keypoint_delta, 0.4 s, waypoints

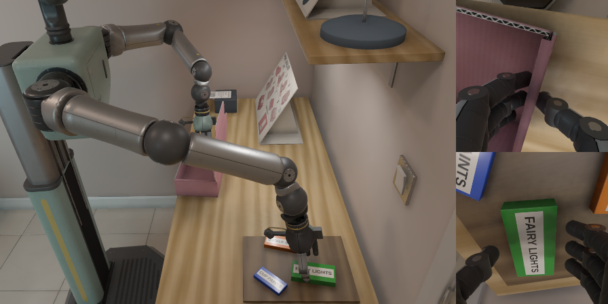R 186 848 670, 23 97 -6, 20 1 98, 70, tips 0 -45 145, 23 43 147, 0 43 146, -23 43 146. L -128 847 1260, 0 99 -17, -4 17 98, 5, tips 0 12 145, 23 -8 146, 0 -11 147, -23 -24 146. Base. Camera 903, -2 57 82, 100 4 0

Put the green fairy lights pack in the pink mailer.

R505523499500500496502500505t500500500i500500499m500501500r500500500 L499499500502500494501502505t500493497i500503499m500507497r500500500 B500500500
